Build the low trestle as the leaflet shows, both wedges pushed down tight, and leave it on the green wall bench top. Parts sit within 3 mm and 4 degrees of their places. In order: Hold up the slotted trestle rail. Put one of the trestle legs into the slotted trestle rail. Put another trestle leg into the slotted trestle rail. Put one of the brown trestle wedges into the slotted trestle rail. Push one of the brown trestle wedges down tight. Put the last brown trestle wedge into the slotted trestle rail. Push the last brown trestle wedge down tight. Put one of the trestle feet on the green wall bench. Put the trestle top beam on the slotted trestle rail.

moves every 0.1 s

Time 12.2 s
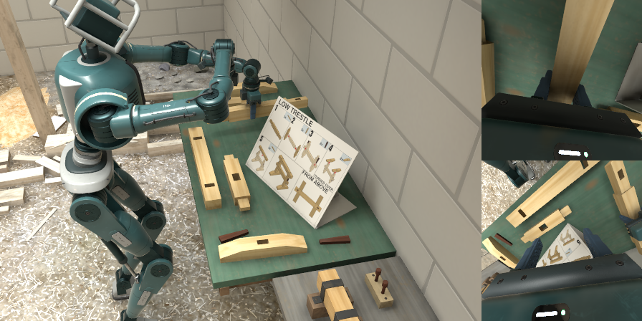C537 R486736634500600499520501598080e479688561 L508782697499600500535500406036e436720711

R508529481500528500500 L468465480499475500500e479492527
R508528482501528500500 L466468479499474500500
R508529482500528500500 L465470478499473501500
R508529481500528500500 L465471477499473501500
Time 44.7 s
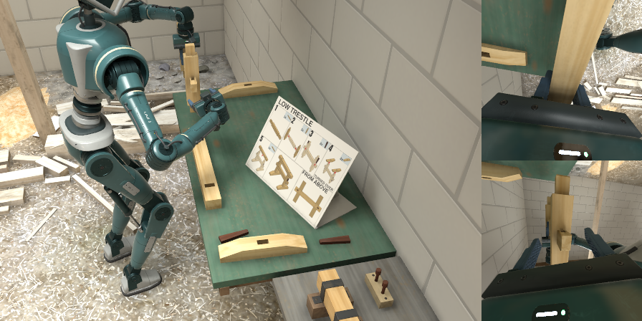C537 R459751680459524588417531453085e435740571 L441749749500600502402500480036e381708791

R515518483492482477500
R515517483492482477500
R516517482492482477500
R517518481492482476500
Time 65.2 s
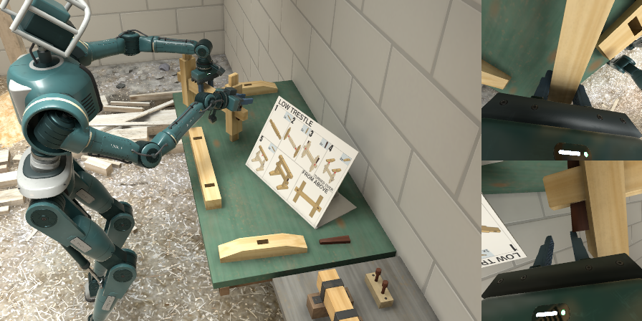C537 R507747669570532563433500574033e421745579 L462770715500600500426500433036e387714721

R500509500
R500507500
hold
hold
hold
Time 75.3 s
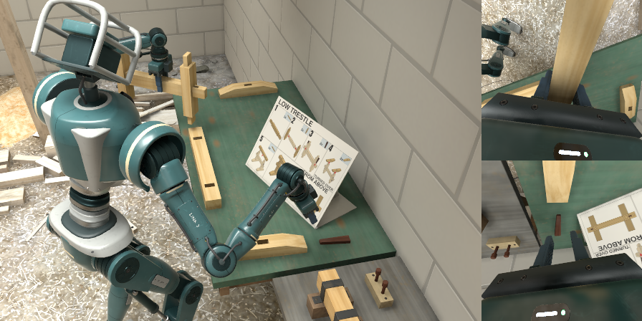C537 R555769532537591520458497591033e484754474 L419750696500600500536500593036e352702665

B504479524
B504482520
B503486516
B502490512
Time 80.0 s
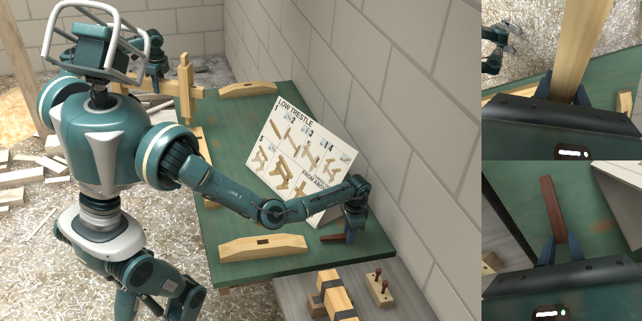C537 R588797537501600500488500599024e519743506 L416750693500600500530500595036e351702657

R485458490502500493500
R476460487503500489500
R470465485503501487500
R468469484503501486500
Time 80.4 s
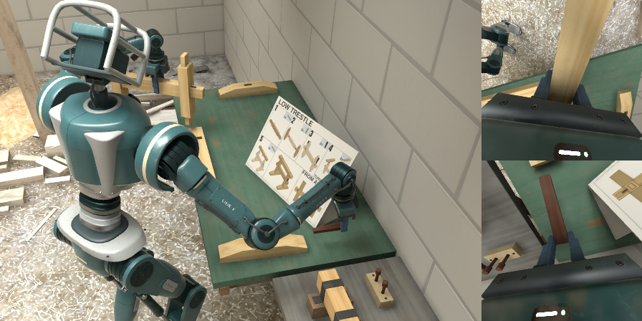C537 R579781533516599503488499599024e511747488 L416750693500600500530500595036e351702657

R470470485503500487500
R475476488503500489500
R482483491502500492500
R490491495501501496500
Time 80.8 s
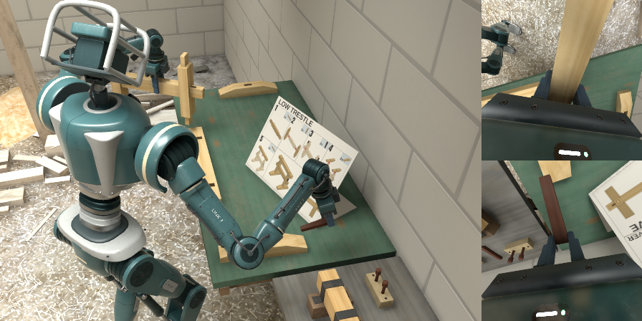C537 R568770528532594507487497599024e501750476 L416750693500600500530500595036e351702657

R496496497
hold
hold
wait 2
B500501499
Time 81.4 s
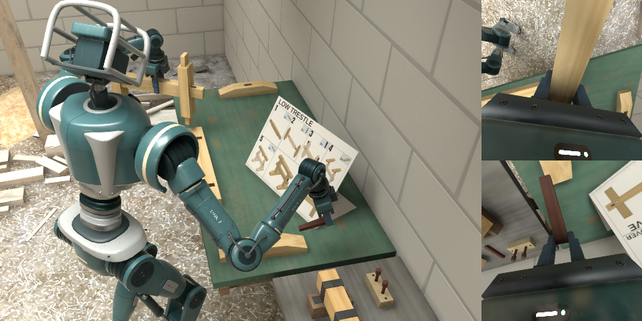C537 R567769528533594507488497599024e501750475 L416750693500600500530500595036e351702657

B498503492
B495508480
B491513466
B489519454
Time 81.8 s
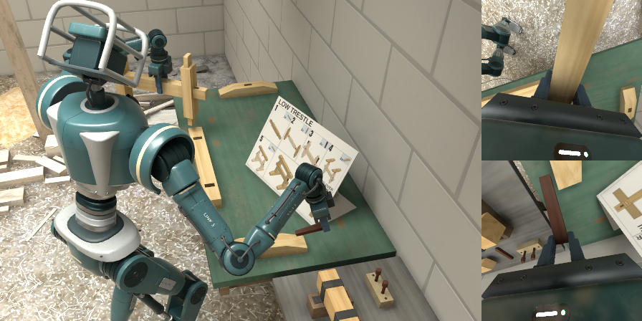C537 R563769520533594505493497600024e494750471 L421750692500600500535500594036e354702660

B486523444
R500500500 B485526436
B483529429
B482531423
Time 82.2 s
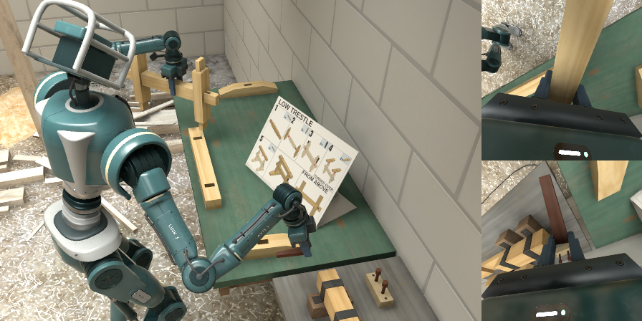C537 R545769493534594499511497599024e469750457 L436750688500600500551500586036e365702669

B482532420
B482532420
B482532422
B483530426
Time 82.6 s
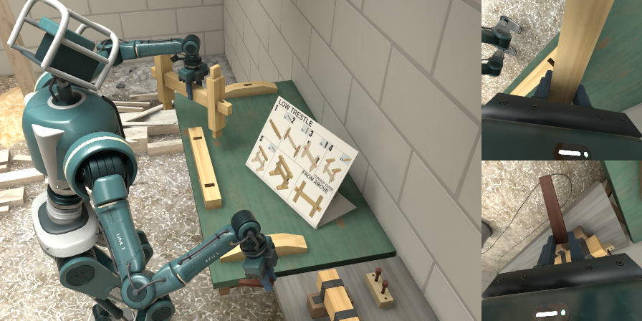C537 R516769464533594492533497594024e433750446 L455750679500600500569500572036e381702676

B484528432
B486524441
B488520451
B491515462
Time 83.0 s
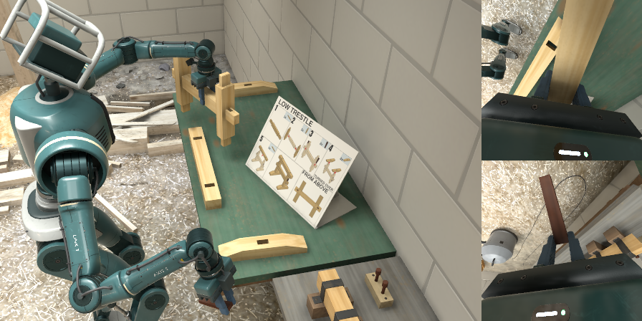C537 R490769447531594486549497587024e405750444 L468750669500600500581500559036e394702680

B494510474
B497505487
hold
hold
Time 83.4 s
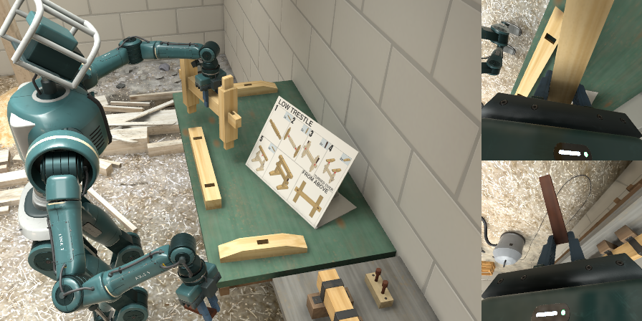C537 R482769443530594484554497584024e398750444 L471750666500600500584500555036e398702680

hold
hold
R509496511496501497500 L504497492501502500500
R519493524491503494500 L509498483501503500500
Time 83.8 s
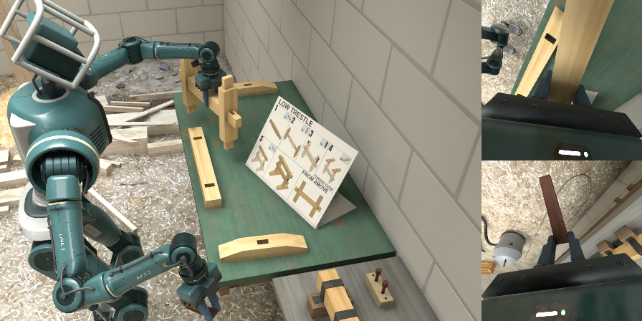C537 R483769444531593482554498584024e399750444 L471750665500600500584500554036e398702680

R529490538487504490500 L515498473501505501500
R534488546486504487500 L518498468501507501500
R535488552486502484500 L520498463500508500500
R533489555486501481500 L521499462500508500500
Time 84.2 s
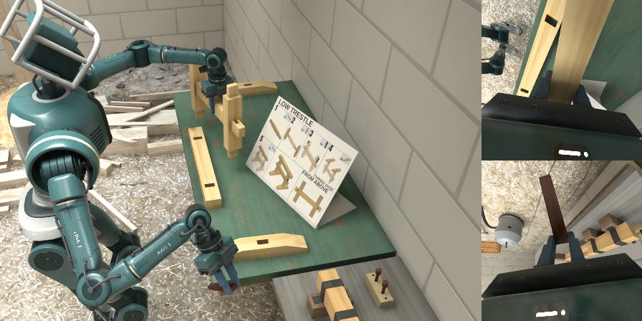C537 R497765462544582463559505581024e412751450 L479751653500600500589500546036e407703674

R530491559487499478500 L521499461501508500500
R528491561489496476500 L521498461501508500500e526496475
R523489562491493474500 L521498461501508500500e525496473
R517483562492491472500 L522498461501508500500e524499470
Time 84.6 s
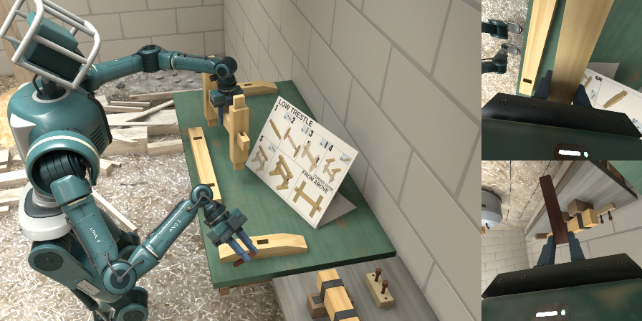C537 R508761487569556453557499582024e421757463 L487752636499600500593501536036e418703663

R510477563494489472500 L522498461501508500500e523499468
R504472562496488472500 L521500462501508500500e521498467
R499469561498486472500 L518507467501507500500e518500469
R495468560498485473500 L515516472501506500500e513506473
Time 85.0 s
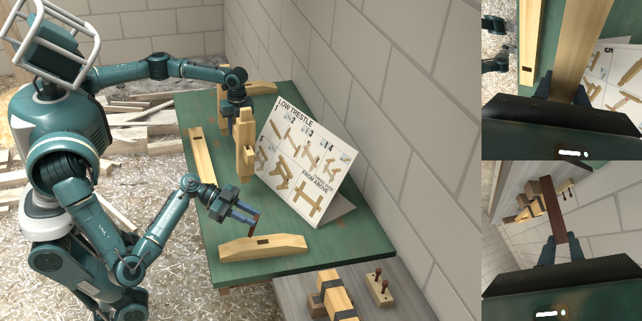C537 R511750513591520465539485591024e423762472 L496754621499600500597501525036e427703649

R489471558499483474500e497502510 L508525484e507512485
R483473556500481475500e495500506 L503529494e501514494
R476474554500480476500e495498500 L500525501e498511500
R472478552500479478500 L498521501501500500500e499510499
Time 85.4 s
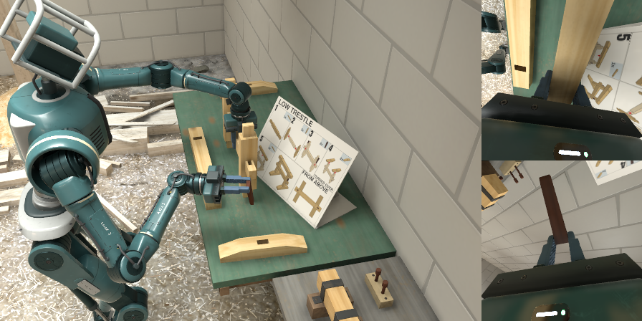C537 R504739537598486490507478597024e422763476 L498766617500600500598500522036e429709645

R471478550501478478500 L500514500e498507499
R471480550501479479500 L499510500e499504499
R479493550501484484500 L499504500e499502499
R490506549500490490500
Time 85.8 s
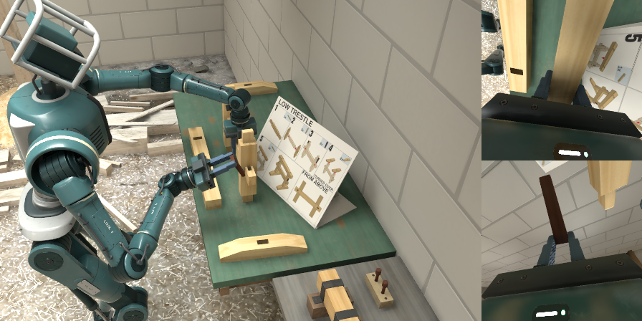C537 R493732558590459516474479594024e423763478 L498770617500600500598500522036e429711644

R499514539
R502512526500498499500
R502508512
R501503504500500500500
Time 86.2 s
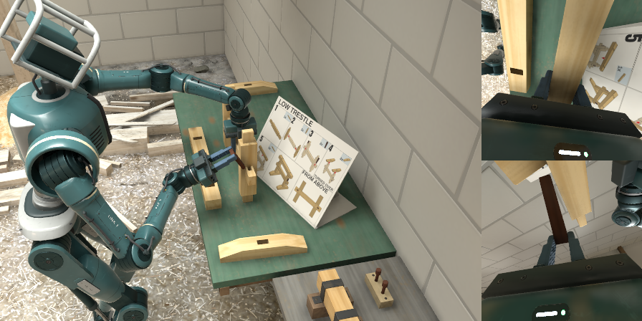C537 R494737570588456520469480593024e424765488 L499770617500600500598500522036e429711644

hold
hold
R507498500499500504500
R513497502498500508500
